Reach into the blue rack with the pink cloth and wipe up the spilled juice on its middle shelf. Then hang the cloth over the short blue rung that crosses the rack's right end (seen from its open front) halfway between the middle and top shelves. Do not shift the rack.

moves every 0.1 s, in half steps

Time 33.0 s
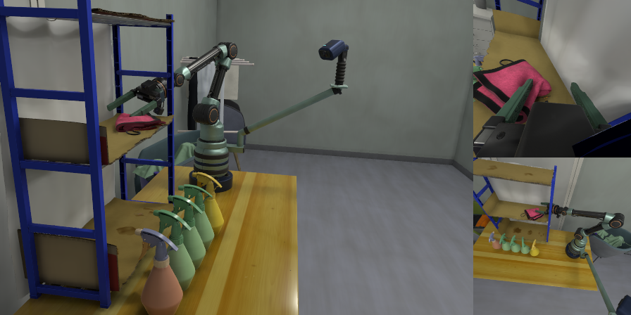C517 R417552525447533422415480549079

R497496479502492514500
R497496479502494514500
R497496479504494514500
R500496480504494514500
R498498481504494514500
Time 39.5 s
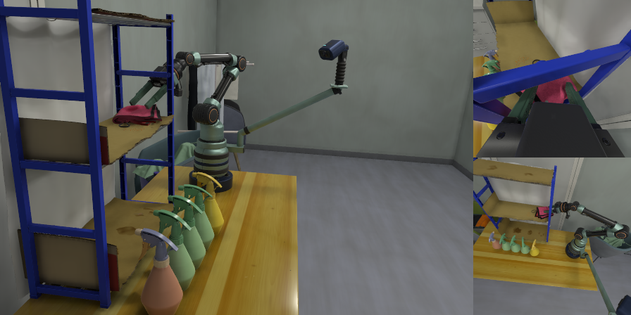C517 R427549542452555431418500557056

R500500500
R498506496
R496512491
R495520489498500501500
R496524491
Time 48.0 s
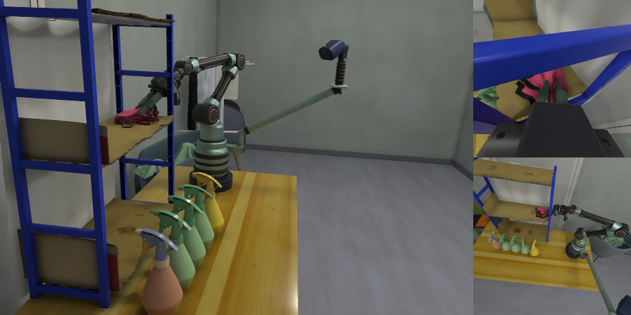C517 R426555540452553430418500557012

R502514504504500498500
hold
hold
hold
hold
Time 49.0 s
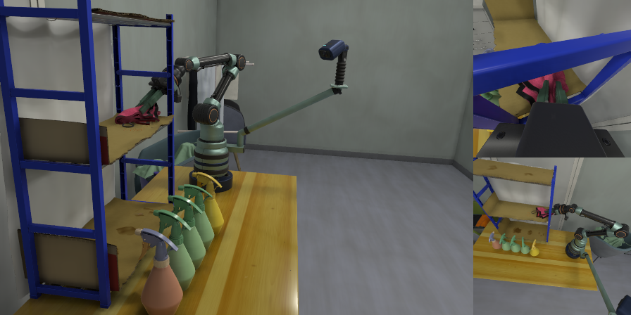C517 R427553541453555431418500557012

R504480509
R505478511
R508480512
R507484510
R505488506
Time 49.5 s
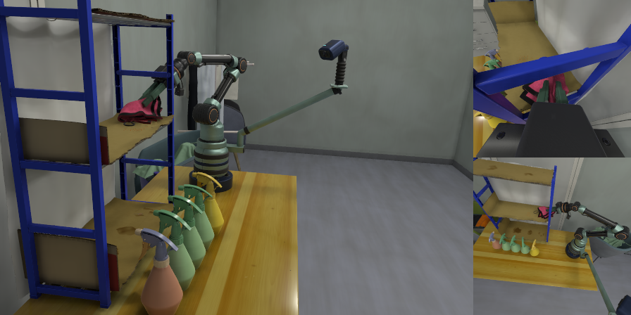C517 R429548544453555431418500557012

hold
R501498502
hold
hold
R500492509500502500500
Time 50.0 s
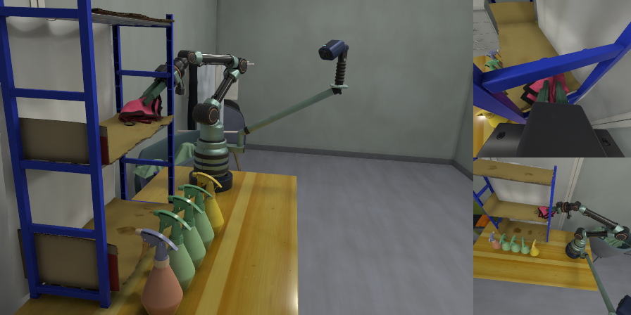C517 R429547544453555431418500557012

R502484519502504499500
R503476531502506499500
R505472540502506499500
R510470546502506499500
R515474548504506498500
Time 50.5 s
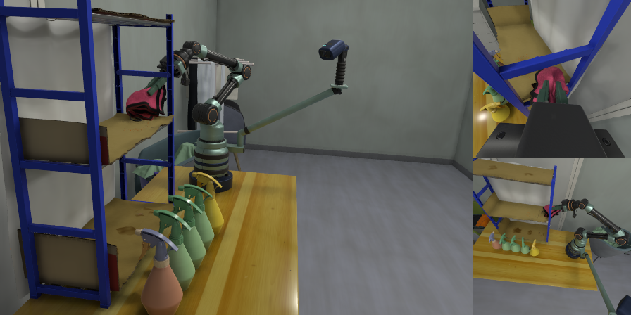C517 R431541553450556434420500560012

R526476550504504498500
R535476550503502497500
R539470553503500497500
R542462554504500498500
R541452552504500498500
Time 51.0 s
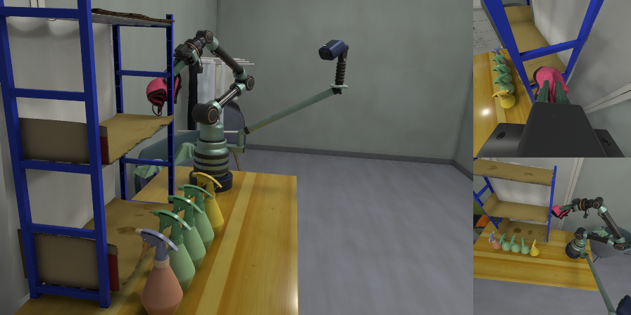C517 R442532569451559436421500561012

R538444546503500497500
R528436533
R519428522502498499500
R507424506499498503500
R499426492494498505500
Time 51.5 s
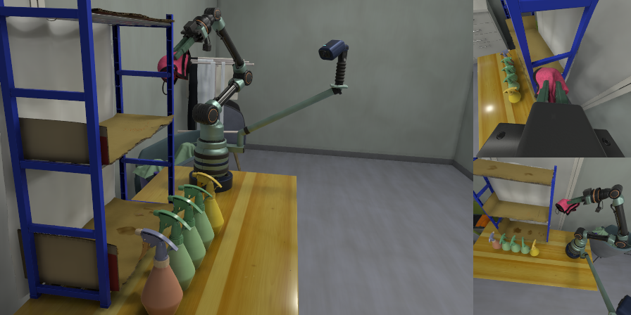C517 R448513575452559435420500560012

R496442486494498505500
R494462487495498504500
R497480493
R499492498498500501500
hold
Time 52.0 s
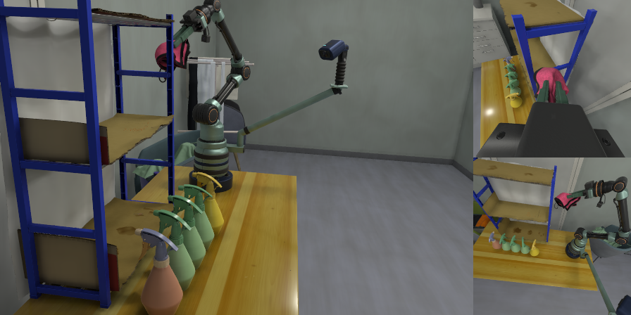C517 R448506573452556433419501559012

hold
hold
hold
hold
hold
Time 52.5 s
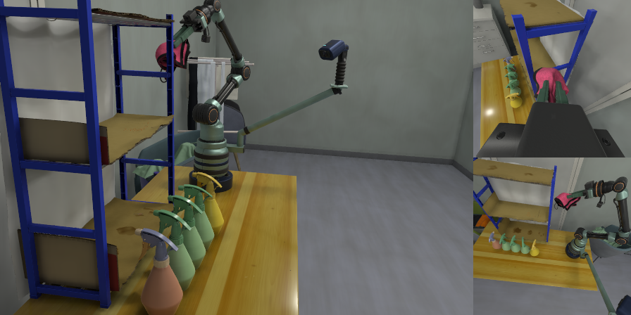C517 R448506573452556433419501559012

hold
hold
hold
hold
hold
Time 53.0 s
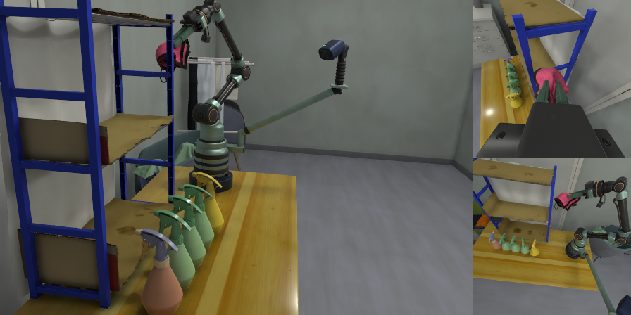C517 R448506573452556433419501559012

hold
hold
R494498501497506497500
R487494499490512493500
R482490499486520489500
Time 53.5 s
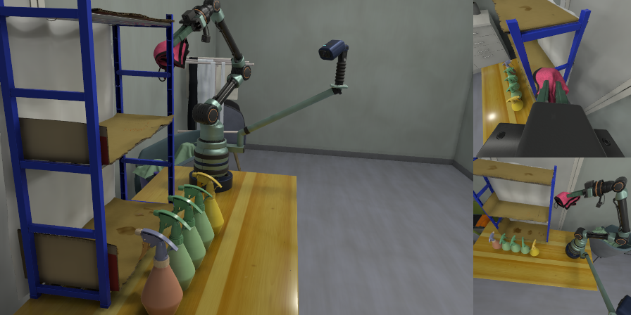C517 R446505573450555433423506563012

R478486499482524484500
R474484496477526484500
R473486494477526484500
R475488494477526482500
R475488494475524483500
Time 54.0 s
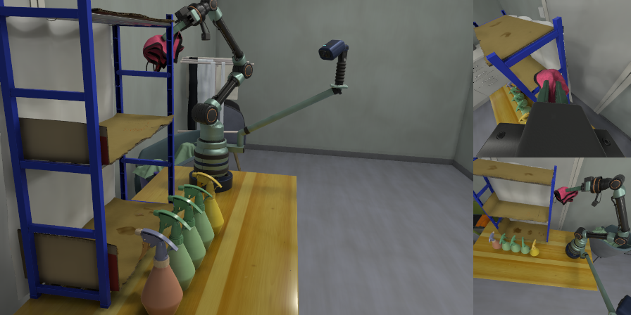C517 R440501572443550435442532575012

R476490491475522483500
R478490490475522483500
R482492488473520484500
R483492486473518484500
R482492484472518482500
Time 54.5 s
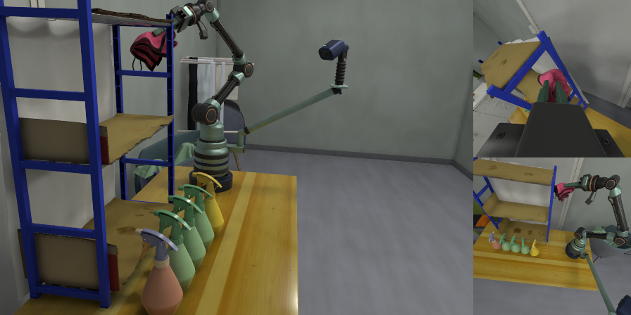C517 R434499568439544434463558573012

R482494480472516482500
R482496469475512483500
R480500456477506484500
R485510452484500489500
R490518452492496492500
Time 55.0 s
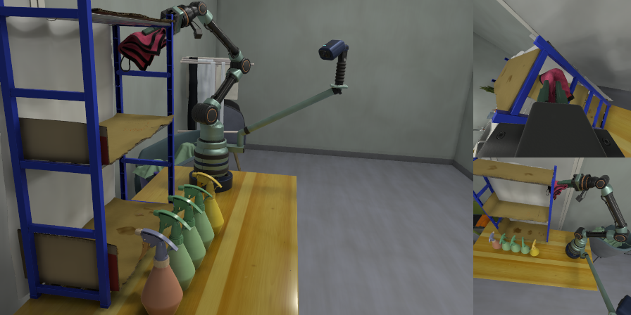C517 R429499558440539430476574562011

R494528461501494497500
R495536474510492502500
R498540486519490509500
R497538493525486513500
R497536499529486516500
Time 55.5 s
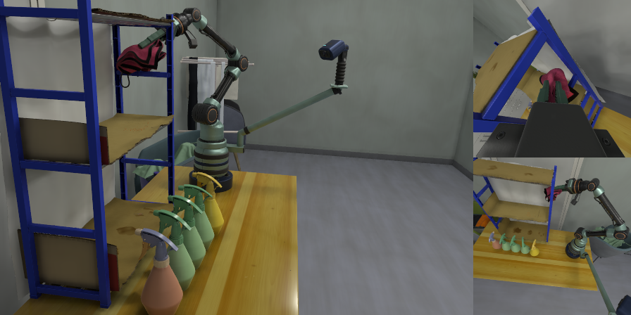C517 R427508553444545431467565569011

R496530502529484516500
R497522503524486514500
R497514503516490511500
R497508503510496507500
R499502503503498503500
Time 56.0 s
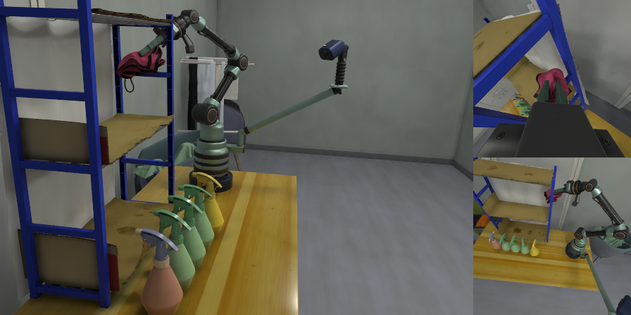C517 R427514553446552434454547575011

hold
hold
R499492498497504497500
R499482498490506493500
R500474496484510489500
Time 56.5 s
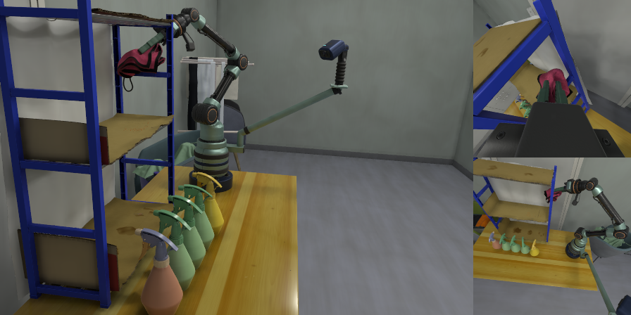C517 R427511553445550433458552574011

R501470493477512488500
R500470489473512488500
R498474486469512490500
R498480481465508491500
R498484477469506494500
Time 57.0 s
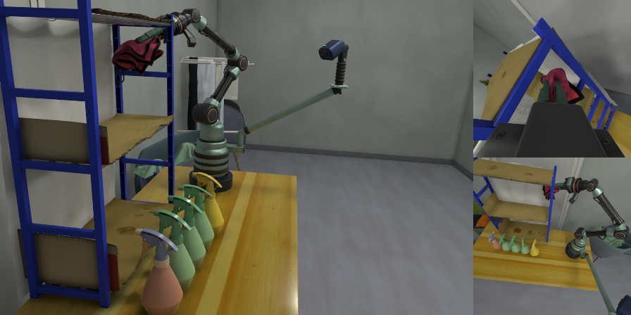C517 R426504549443537427470574560011

R494492472479502496500
R493502470488498499500
R496512476496496500500
R500520485503496501500
R503524492509496500500
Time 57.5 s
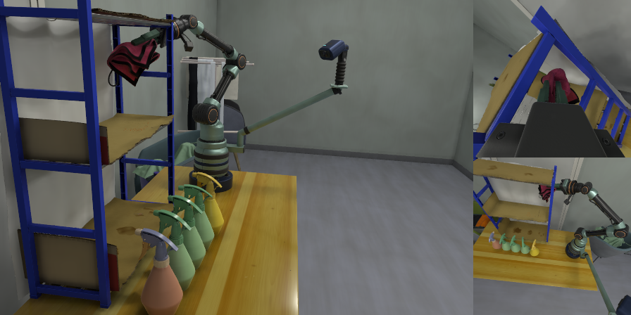C517 R425507543444534424470577557011

R504524498513494501500
R504520500514494502500
R504514500512494503500
R503508501507496501500
hold
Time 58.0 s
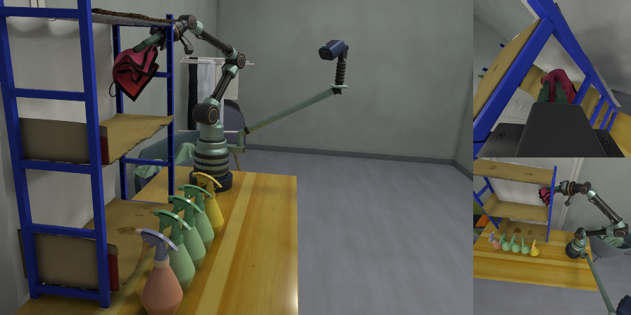C517 R425511543446540426466570563011

hold
R501500502502500499500
R501500508
R502500514503500501500
R503500523507500501500
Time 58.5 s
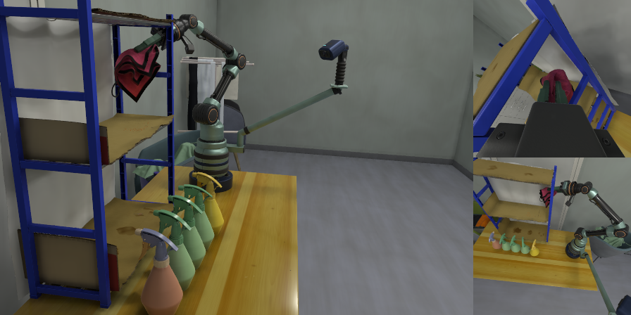C517 R426511546446542427467569564011

R505502531512500501500
R504506533518498507500
R500510529523494512500
R499512522526490515500
R497514519528488518500
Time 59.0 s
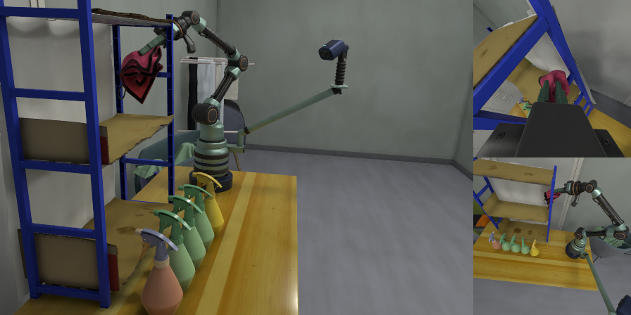C517 R427513552445549432459555573011

R498514514526486519500
R498514510525486517500
R498510505520488515500
R499506503514490511500
hold
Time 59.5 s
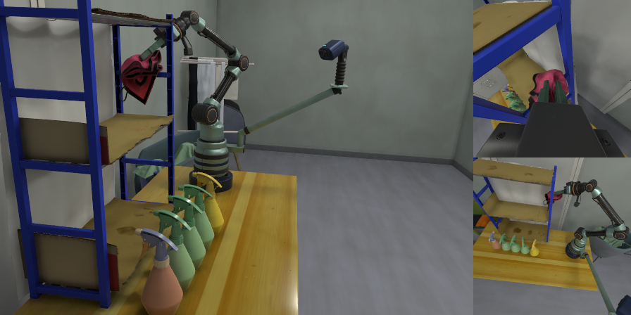C517 R427516555446554436443533576010

R500500500503498503500
R500500500
hold
R500500500500500500500
hold
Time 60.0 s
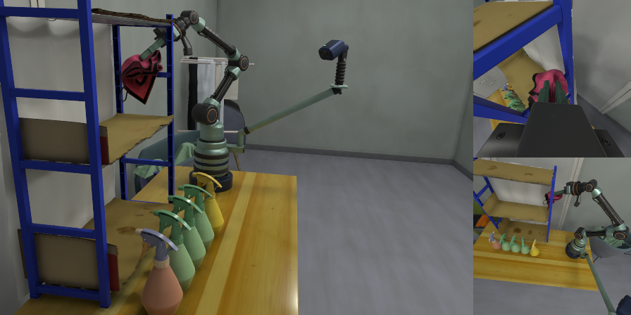C517 R427516555446555436443531576010

R501500502501500502500
R500502504500498504500
R501502508501496508500
R502504510502496510500
R502504510502496510500
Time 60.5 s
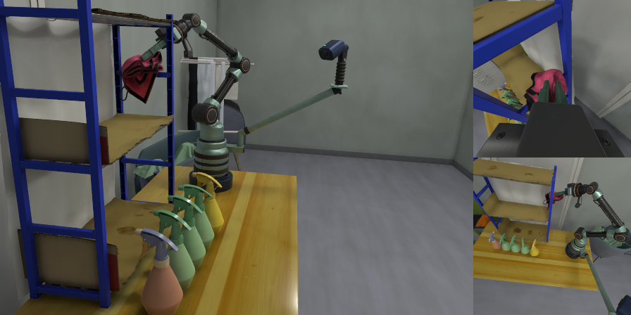C517 R427516556444552435440528575010

R501502508501498508500
hold
R501500502
R500500500501498502500
R500500500
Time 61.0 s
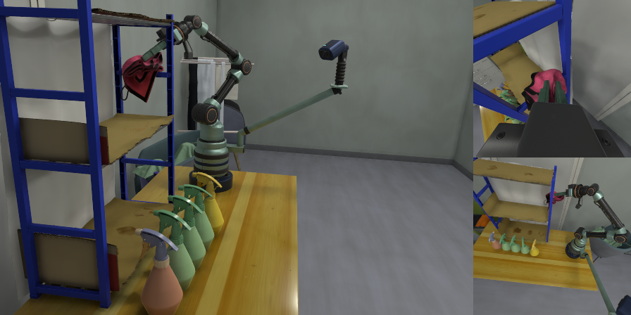C517 R427517557443550435438525574010

hold
R500500500500500500510
R500500500500500500508
hold
R500500500500500500496
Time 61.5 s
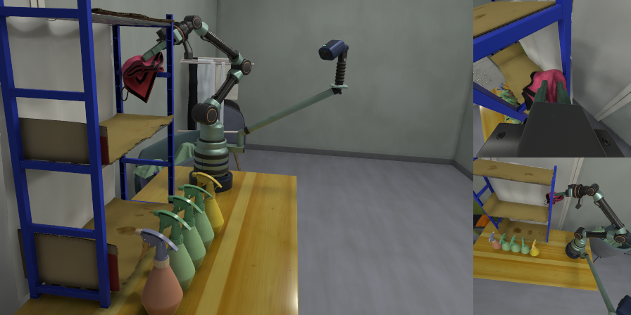C517 R427517557443550435438525574017

hold
hold
R500500500500500500509
hold
hold
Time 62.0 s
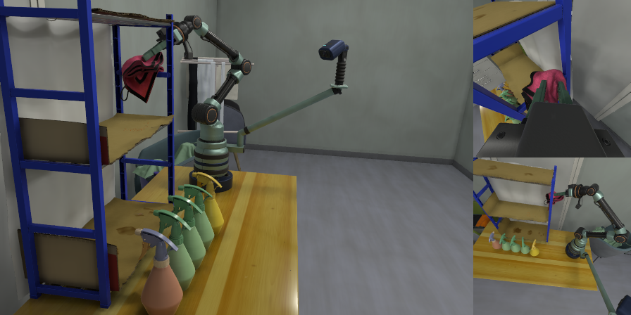C517 R427517557443550435438526574026

hold
R500498500500500500508
hold
R500500500500500500506
R500500500
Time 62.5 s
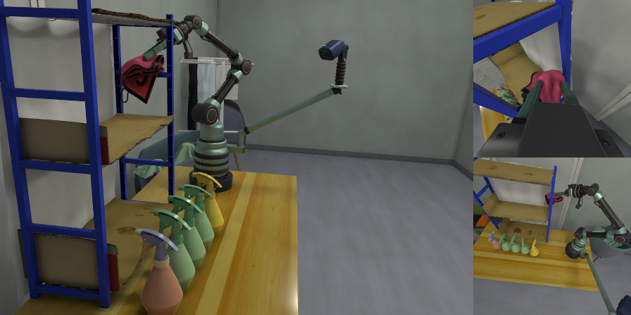C517 R427516557443550435438526574040

hold
hold
hold
hold
hold
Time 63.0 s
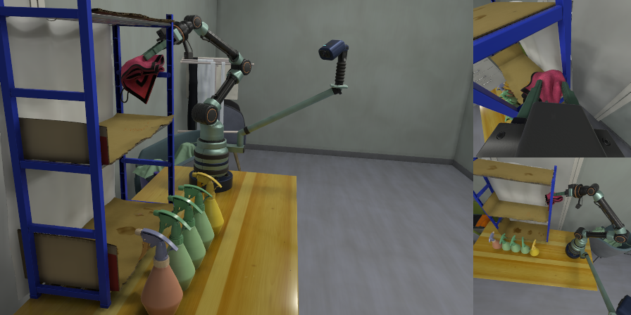C517 R427516557443550435438526574040

hold
hold
hold
hold
hold
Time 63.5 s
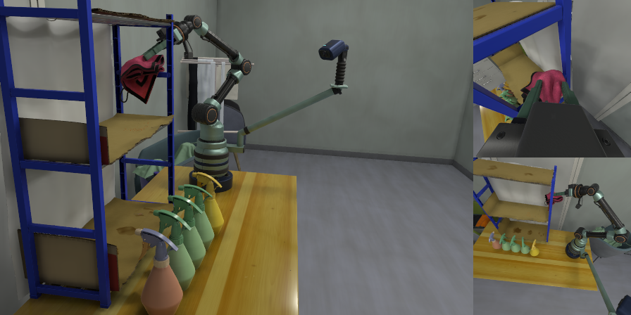C517 R427516557443550435438526574040

hold
hold
R503496503503498501503
R507494506505496502509
R510492509505496502500
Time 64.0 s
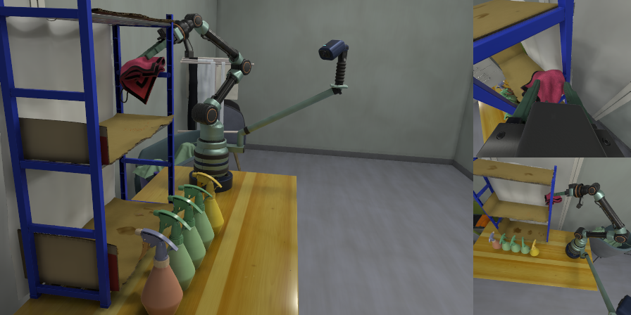C517 R428516558444551435436523574049

R514492511506496504504
R516492512506494504500
R518494512505494502503
R520496511505494502500
R518500507505492502500
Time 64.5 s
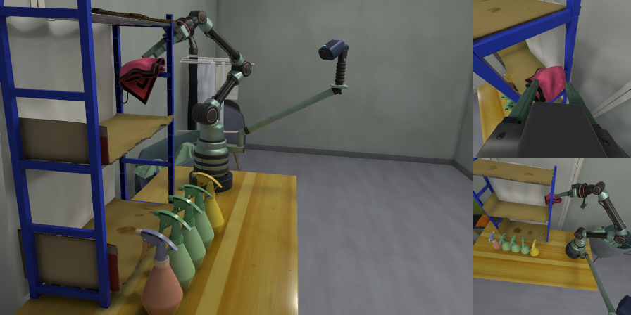C517 R433514561446553435432517571056

R515506504503494503500
R509512500502494504500
R506514499
R504510498
hold
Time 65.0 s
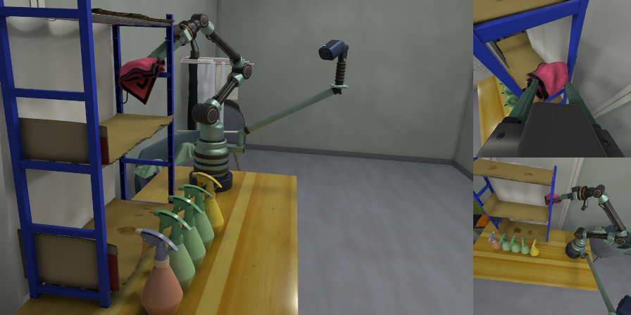C517 R435517562447553434429515569056

hold
R500500500502500499480
hold
hold
hold
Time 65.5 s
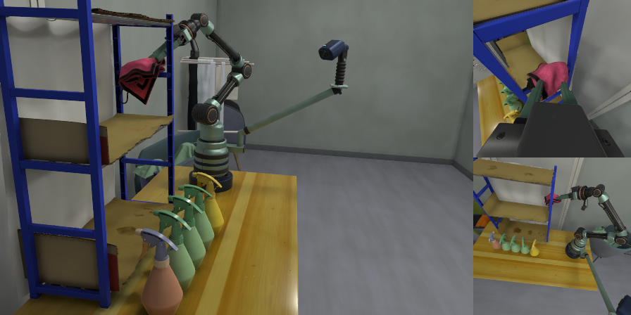C517 R435517562447553434429515569036

R500500500500500500490
R500500500500500500490
R500500500500500500490
hold
hold
